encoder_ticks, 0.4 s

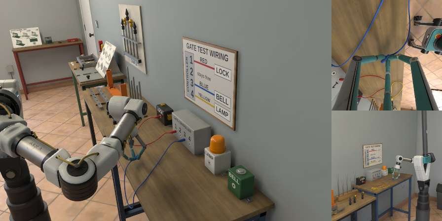R joints 68 48 -61 109 -103 87 85, 512 -94 35, 13 24 -96, -87 48 0, 7, tips 0 -12 199, 7 6 197, -4 7 197. Torso joints 290. Base. Camera 390 -1188 720, 23 89 -39, 96 -27 -7
2818,2589,1350,3292,871,3039,3010,7,0,-12,199,7,6,197,-4,7,197,290,0,0,2048

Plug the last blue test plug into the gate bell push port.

2822,2589,1352,3293,875,3044,3011,0,0,0,194,-2,-1,193,5,-2,192,290,0,0,2048
